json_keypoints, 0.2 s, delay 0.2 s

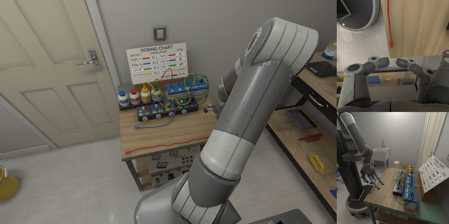R 361 -391 904, -5 -10 -99, 92 -39 -1, 15, tips 0 -20 158, 30 124 157, 0 18 160, -30 124 158. Base. Head -28 50. Camera 8 121 1664, 57 -30 -77, -46 -89 0
{"arm": {"points": [367.2, -379.3, 1023.5, 345.3, -384.1, 904.3, 377.6, -397.8, 904.1], "thumb": [0.0, -20.4, 157.6], "index": [30.3, 124.4, 156.9], "middle": [0.0, 17.9, 159.8], "ring": [-30.3, 123.7, 157.9]}, "base": [0.0, 0.0, 0.000], "head": [-0.480, 0.878]}

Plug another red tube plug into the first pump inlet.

{"arm": {"points": [356.5, -379.8, 947.8, 334.0, -391.9, 829.3, 367.5, -402.3, 829.2], "thumb": [0.0, -20.8, 157.6], "index": [30.3, 124.8, 156.7], "middle": [0.0, 18.3, 159.7], "ring": [-30.3, 125.2, 156.5]}}
